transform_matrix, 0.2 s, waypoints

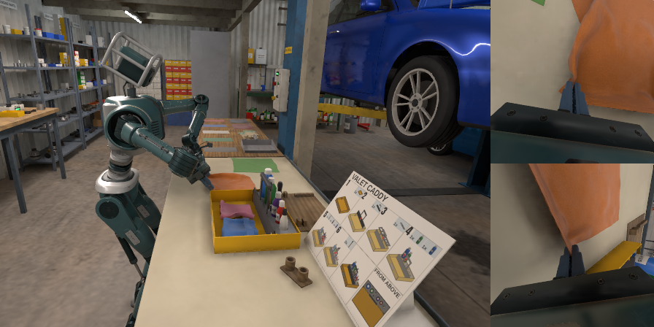R 381 -141 34, 61 0 -79, 79 1 61, 2. L 375 59 28, 45 1 -89, 1 -100 0, 3. Base. Camera 306 -1448 588, 17 93 -31, 99 -16 4
right matrix: -0.007 0.789 0.614 0.381 1.000 0.009 -0.001 -0.141 -0.006 0.614 -0.789 0.034; gripper: 0.002
left matrix: 0.893 0.010 0.450 0.375 0.007 -1.000 0.007 0.059 0.450 -0.003 -0.893 0.028; gripper: 0.003
base: 0.000 0.000 0.000

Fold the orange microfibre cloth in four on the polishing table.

right matrix: -0.009 0.770 0.638 0.367 1.000 0.010 0.002 -0.141 -0.005 0.638 -0.770 0.027; gripper: 0.000
left matrix: 0.882 0.009 0.471 0.360 0.008 -1.000 0.005 0.059 0.471 -0.001 -0.882 0.020; gripper: 0.005
